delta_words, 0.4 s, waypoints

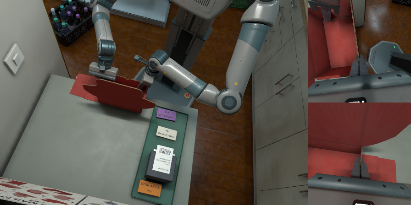R -116 1039 525, -11 87 -49, -98 0 21, 2. L 85 1026 591, -21 98 4, 21 1 98, 3. Base. Camera 1909, 14 89 43, 99 -15 0

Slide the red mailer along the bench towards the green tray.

R right 9 up 35 away 20 tipaway 0 open 40 L right 11 down 1 near 1 tipaway 0 close 3 B500500500
